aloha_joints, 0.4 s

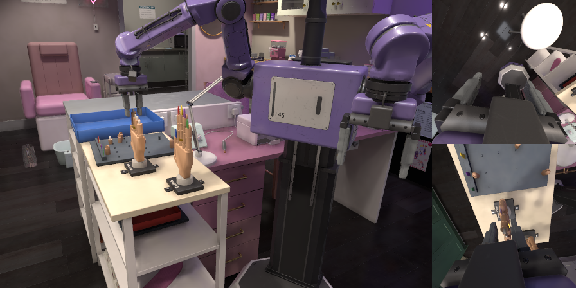R joints 153 -10 -54 112 51 -74 76, 359 -495 200, 0 0 -100, -86 51 0, 30. L joints 152 36 34 96 -16 -95 60, 504 248 245, 0 0 -100, 0 -100 0, 94. Torso joints 734. Base. Camera 1115 268 475, -81 -47 -35, -51 86 2
[2.645, 0.624, 0.591, 1.670, -0.279, -1.665, 1.046, 1.00, 2.678, -0.172, -0.948, 1.959, 0.893, -1.287, 1.333, 0.32, 0.734, 0.000, 0.000, 0.000]

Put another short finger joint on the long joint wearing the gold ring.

[2.646, 0.624, 0.591, 1.672, -0.279, -1.664, 1.047, 1.00, 2.731, -0.170, -1.001, 1.934, 0.863, -1.369, 1.350, 0.32, 0.734, 0.000, 0.000, 0.000]
